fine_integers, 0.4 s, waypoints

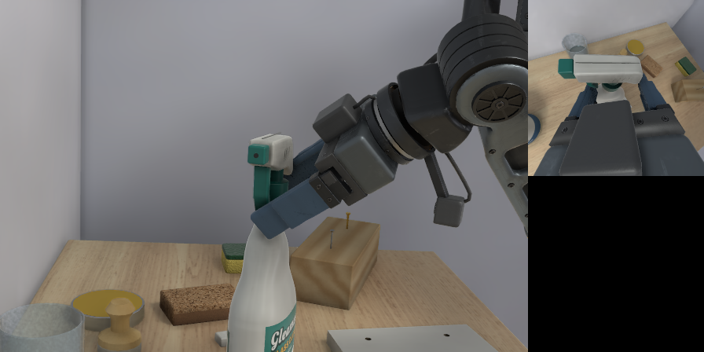R 478 559 244, 79 8 -61, 32 -90 30, 75. Camera 120 1110 410, 55 -80 -22, -81 -58 6
47760,55892,24395,26323,6554,13227,7514

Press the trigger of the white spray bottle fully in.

47780,55893,22815,26306,6563,13216,9400
